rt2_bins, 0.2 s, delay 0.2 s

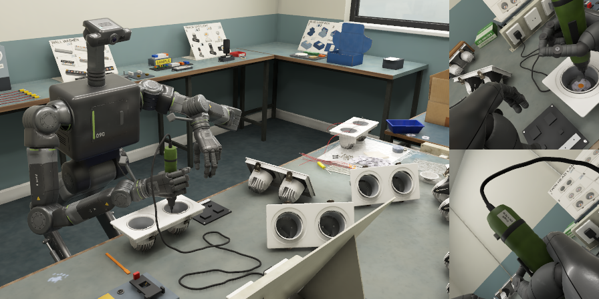R 512 10 971, 30 94 14, 88 -33 33, 0, tips 19 34 120, 19 44 117, 6 45 79, -10 40 76, -23 40 71. L 457 121 920, -3 -9 -100, -97 26 0, 57, tips 15 -10 125, 23 -82 125, 6 -83 125, -10 -40 66, -21 -39 60. Base. Camera 1492 -877 1572, -63 68 -37, 73 69 1

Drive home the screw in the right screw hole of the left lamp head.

0 128 128 128 128 128 128 255 128 128 128 128 128 128 128 128 128 128 128 128 128 128 128 128 128 128 128 128 128 102 128 128 128 128 128 128 128 128 128 128 128 128 128 128 128 128 128 128
